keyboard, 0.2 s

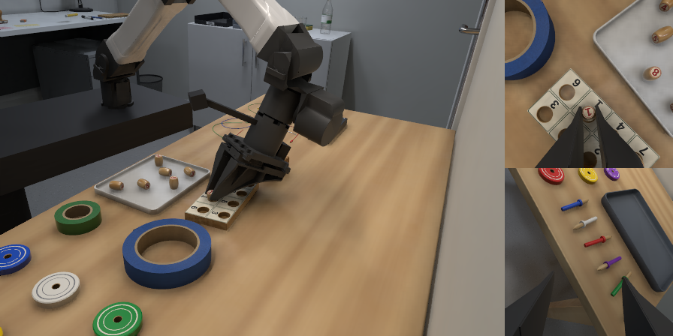R -515 270 168, 78 63 2, 36 -43 -83, 75. L -48 319 537, -40 90 -20, -49 -3 87, 15. Camera 347, 2 46 89, 100 -4 0

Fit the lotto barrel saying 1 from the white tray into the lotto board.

L> z15
